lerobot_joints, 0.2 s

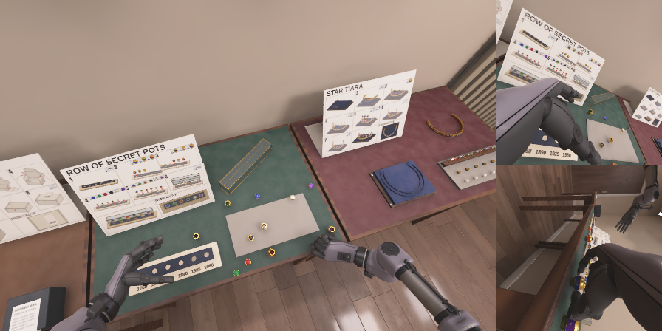R joints -29 36 93 119 -39 -164, 320 -327 13, 81 6 -59, 0 100 10, 20, tips 15 22 108, 23 71 110, 5 44 74, -11 40 66, -27 38 59. L joints -26 23 135 51 -51 51, 369 170 237, 9 -90 -43, -95 -20 22, 96, tips 15 12 123, 26 -105 124, 5 -106 125, -16 -106 122, -40 -102 103. Torso joints 581. Base. Head -17 60. Camera 223 -20 877, 47 -15 -87, -30 -96 0
{"right_j1.pos": -28.6, "right_j2.pos": 36.3, "right_j3.pos": 92.6, "right_j4.pos": 118.9, "right_j5.pos": -39.0, "right_j6.pos": -164.5, "right_grip.pos": 21, "right_thumb_x.pos": 15.4, "right_thumb_y.pos": 22.1, "right_thumb_z.pos": 108.5, "right_index_x.pos": 23.1, "right_index_y.pos": 71.1, "right_index_z.pos": 109.9, "right_middle_x.pos": 5.0, "right_middle_y.pos": 43.6, "right_middle_z.pos": 73.9, "right_ring_x.pos": -11.3, "right_ring_y.pos": 39.9, "right_ring_z.pos": 65.6, "right_little_x.pos": -27.1, "right_little_y.pos": 37.9, "right_little_z.pos": 59.3, "left_j1.pos": -25.8, "left_j2.pos": 22.8, "left_j3.pos": 134.6, "left_j4.pos": 51.3, "left_j5.pos": -51.4, "left_j6.pos": 51.3, "left_grip.pos": 100, "left_thumb_x.pos": 15.1, "left_thumb_y.pos": 12.0, "left_thumb_z.pos": 123.1, "left_index_x.pos": 25.9, "left_index_y.pos": -105.4, "left_index_z.pos": 124.4, "left_middle_x.pos": 5.0, "left_middle_y.pos": -106.2, "left_middle_z.pos": 125.3, "left_ring_x.pos": -16.1, "left_ring_y.pos": -106.3, "left_ring_z.pos": 121.7, "left_little_x.pos": -39.7, "left_little_y.pos": -102.0, "left_little_z.pos": 103.2, "t1.pos": 581.0, "forward.pos": 0.0, "left.pos": 0.0, "turn_left.pos": 0.0, "pan.pos": -17.2, "tilt.pos": 60.2}

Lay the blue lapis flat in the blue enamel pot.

{"right_j1.pos": -29.2, "right_j2.pos": 36.7, "right_j3.pos": 93.2, "right_j4.pos": 119.5, "right_j5.pos": -38.7, "right_j6.pos": -164.7, "right_grip.pos": 21, "right_thumb_x.pos": 15.4, "right_thumb_y.pos": 22.2, "right_thumb_z.pos": 108.5, "right_index_x.pos": 22.8, "right_index_y.pos": 71.0, "right_index_z.pos": 109.9, "right_middle_x.pos": 5.0, "right_middle_y.pos": 43.7, "right_middle_z.pos": 74.2, "right_ring_x.pos": -11.4, "right_ring_y.pos": 39.8, "right_ring_z.pos": 65.2, "right_little_x.pos": -27.4, "right_little_y.pos": 38.1, "right_little_z.pos": 59.1, "left_j1.pos": -25.8, "left_j2.pos": 22.7, "left_j3.pos": 134.6, "left_j4.pos": 51.3, "left_j5.pos": -51.4, "left_j6.pos": 51.3, "left_grip.pos": 100, "left_thumb_x.pos": 15.0, "left_thumb_y.pos": 11.9, "left_thumb_z.pos": 123.1, "left_index_x.pos": 25.9, "left_index_y.pos": -105.4, "left_index_z.pos": 124.4, "left_middle_x.pos": 5.0, "left_middle_y.pos": -106.2, "left_middle_z.pos": 125.3, "left_ring_x.pos": -16.1, "left_ring_y.pos": -106.3, "left_ring_z.pos": 121.7, "left_little_x.pos": -39.7, "left_little_y.pos": -102.0, "left_little_z.pos": 103.2, "t1.pos": 581.1, "forward.pos": 0.0, "left.pos": 0.1, "turn_left.pos": 0.0, "pan.pos": -17.2, "tilt.pos": 60.2}
